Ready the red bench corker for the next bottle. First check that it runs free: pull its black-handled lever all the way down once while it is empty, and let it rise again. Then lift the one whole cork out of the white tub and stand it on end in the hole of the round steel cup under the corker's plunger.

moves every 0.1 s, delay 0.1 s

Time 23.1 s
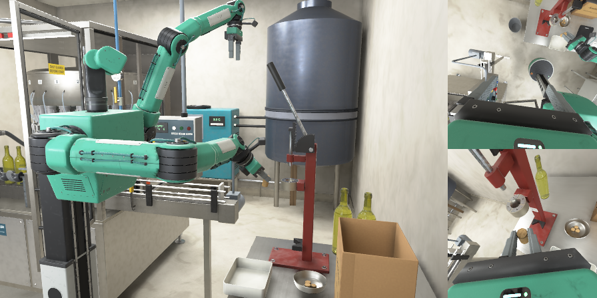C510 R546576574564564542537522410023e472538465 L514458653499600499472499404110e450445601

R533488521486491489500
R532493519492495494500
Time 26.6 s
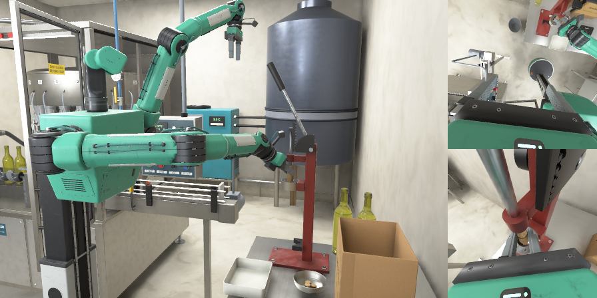C510 R571576589569562538549500413023e476534494 L514458653499600499472499404110e450445601

R498504499
R498504499
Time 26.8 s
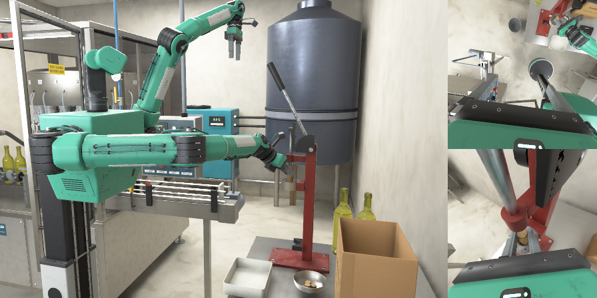C510 R571577589569562538549500413023e476534494 L514458653499600499472499404110e450445601

R498504499
R498504499
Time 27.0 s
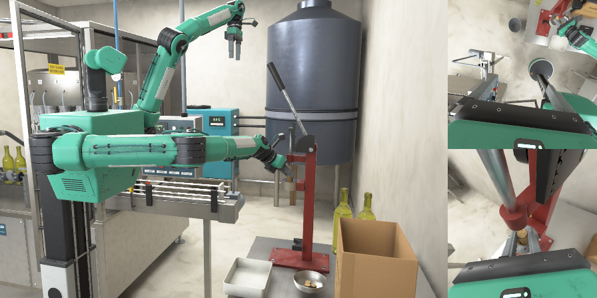C510 R571578589569562538549500413023e476535494 L514458653499600499472499404110e450445601

R498504499
R498504499
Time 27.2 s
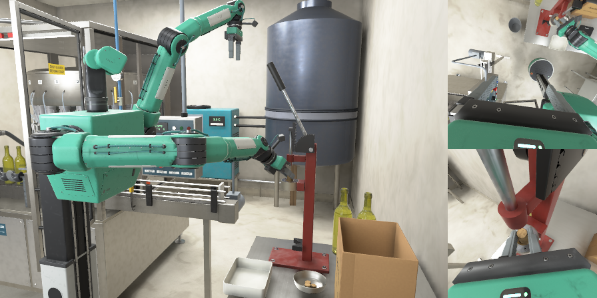C510 R571579589569562538549500413023e476536494 L514458653499600499472499404110e450445601

R498504499
R498504499
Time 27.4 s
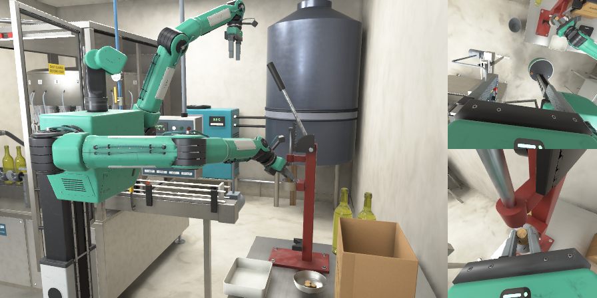C510 R571580589569562538549500413023e476536494 L514458653499600499472499404110e450445601

R498504499
hold
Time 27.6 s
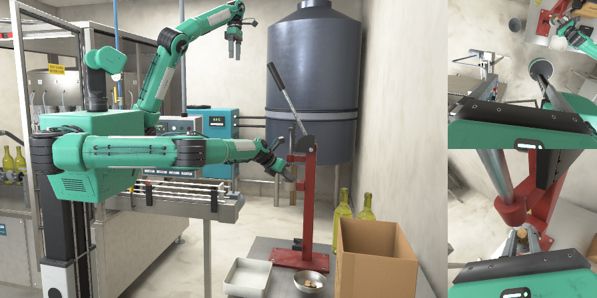C510 R571581589569562538549500413023e476537494 L514458653499600499472499404110e450445601

R498499499
hold
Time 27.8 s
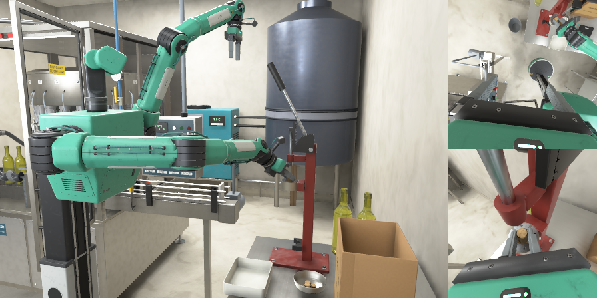C510 R571581589569561538549500413023e476537494 L513458653499600499472499404110e450445601

hold
hold
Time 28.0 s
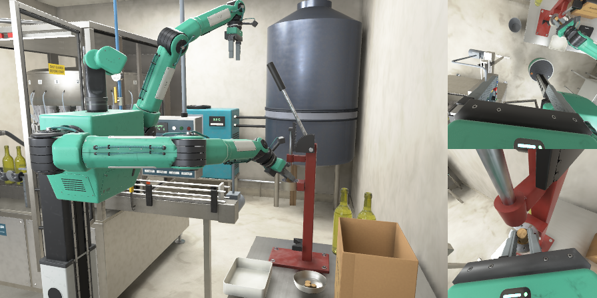C510 R571581589569562538549500413023e476537494 L514458653499600499472499404110e450445601

hold
hold
R498499499500500500518
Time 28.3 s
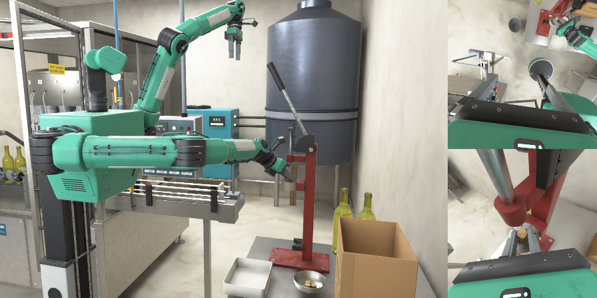C510 R571581589569562538549500413023e476537494 L514458653499600499472499404110e450445601

hold
hold
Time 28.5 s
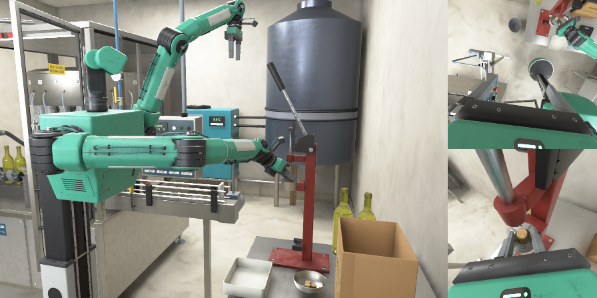C510 R571581589569562538549500413041e476537494 L514458653499600499472499404110e450445601

hold
R496497499
R491493496
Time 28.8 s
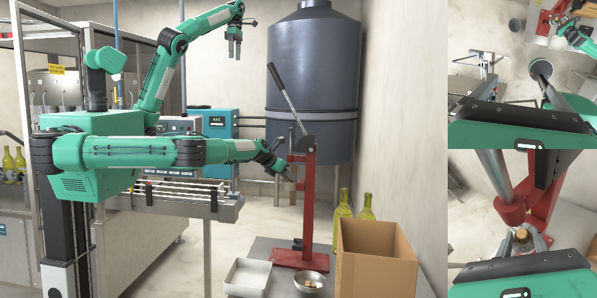C510 R571581589569562538549500413041e476537494 L514458653499600499472499404110e450445601

R486488492
R477484487500500499503
